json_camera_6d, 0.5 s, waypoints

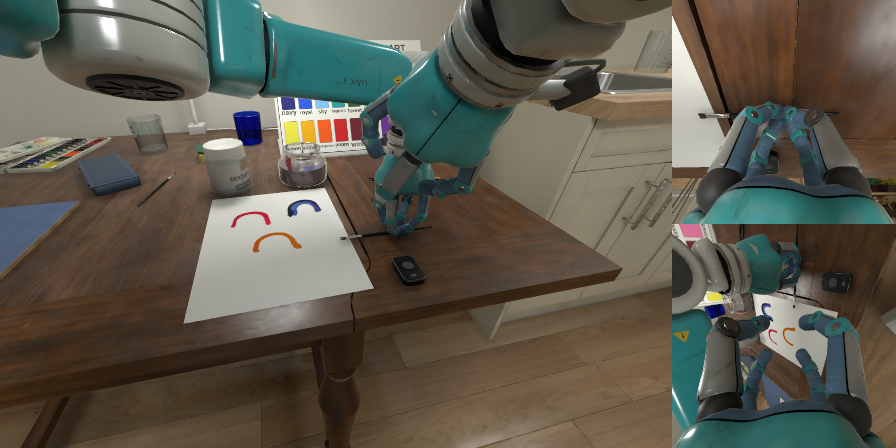R 66 -57 288, -15 26 95, -58 76 -30, 46, tips 0 -29 123, 30 0 123, 0 30 123, -30 0 123. L 101 4 474, 0 83 56, 52 -48 71, 1, tips 0 6 123, 8 0 123, 0 -9 123, -8 0 123. Base. Head 20 33. Camera 273, 0 -84 -54
{"right": {"position": [0.066, -0.057, 0.288], "rotation": [0.802, 0.596, -0.038, -0.578, 0.758, -0.302], "gripper": 0.046, "thumb": [0.000, -0.029, 0.123], "index": [0.030, 0.000, 0.123], "middle": [0.000, 0.030, 0.123], "ring": [-0.030, 0.000, 0.123]}, "left": {"position": [0.101, 0.004, 0.474], "rotation": [-0.852, -0.290, 0.436, 0.523, -0.477, 0.706], "gripper": 0.001, "thumb": [0.000, 0.006, 0.123], "index": [0.008, 0.000, 0.123], "middle": [0.000, -0.009, 0.123], "ring": [-0.008, 0.000, 0.123]}, "base": [0.000, 0.000, 0.000], "head": [0.342, 0.574]}

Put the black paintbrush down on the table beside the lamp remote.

{"right": {"position": [0.066, -0.057, 0.288], "rotation": [0.800, 0.598, -0.046, -0.582, 0.755, -0.302], "gripper": 0.046, "thumb": [0.000, -0.030, 0.123], "index": [0.030, 0.000, 0.123], "middle": [0.000, 0.030, 0.124], "ring": [-0.030, 0.000, 0.123]}, "left": {"position": [0.101, 0.007, 0.475], "rotation": [-0.856, -0.285, 0.430, 0.516, -0.480, 0.710], "gripper": 0.011, "thumb": [0.000, 0.012, 0.123], "index": [0.014, 0.000, 0.123], "middle": [0.000, -0.014, 0.123], "ring": [-0.013, 0.000, 0.123]}, "base": [0.000, 0.000, 0.000], "head": [0.351, 0.578]}
